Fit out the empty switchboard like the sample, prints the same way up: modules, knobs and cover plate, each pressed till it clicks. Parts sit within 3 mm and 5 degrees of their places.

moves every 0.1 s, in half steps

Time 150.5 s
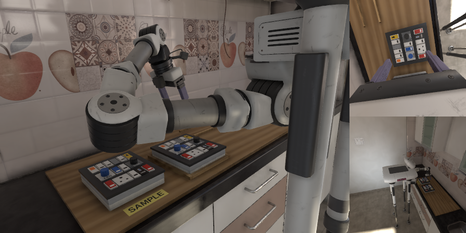C516 R502540438526594522566500425091e473525345

done
